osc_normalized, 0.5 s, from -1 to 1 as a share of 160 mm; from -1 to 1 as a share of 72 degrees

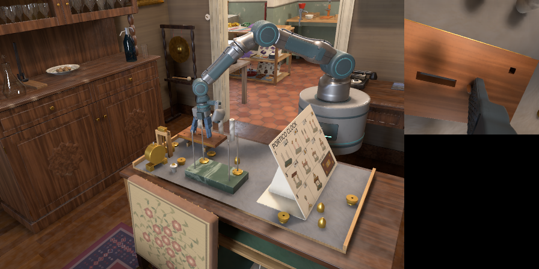R 492 -467 89, 0 13 -99, 1 99 13, 84. Base. Camera 1613 336 796, -71 -54 -45, -57 82 -6

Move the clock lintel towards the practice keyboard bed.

[-0.106, 0.638, 0.032, 0.013, 0.003, -0.001, -0.66, 0.000, 0.000, 0.000]
